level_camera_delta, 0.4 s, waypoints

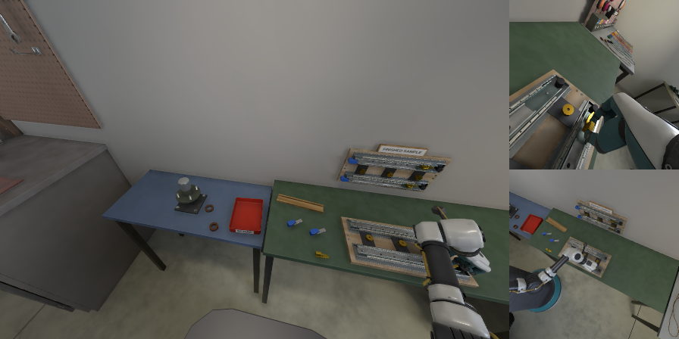R 682 637 250, 0 100 0, 99 0 -15, 6, tips 17 32 124, 17 61 125, 6 45 63, -10 43 55, -22 42 51. Base. Camera 698, 0 64 77, 100 0 0

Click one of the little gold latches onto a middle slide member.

R500509501500501500494t502529488i504471486m500499501r500500500l500500500
